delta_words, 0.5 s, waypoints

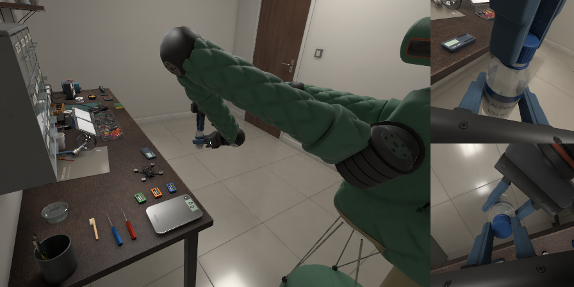R -42 419 965, 0 100 0, 42 0 -91, 26. L -51 495 970, -83 35 43, 46 0 89, 43. Camera 586, 3 46 89, 100 -7 0

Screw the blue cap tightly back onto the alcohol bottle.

R right 0 cw 65 close 8 L left 1 up 3 away 1 tipaway 0 close 8
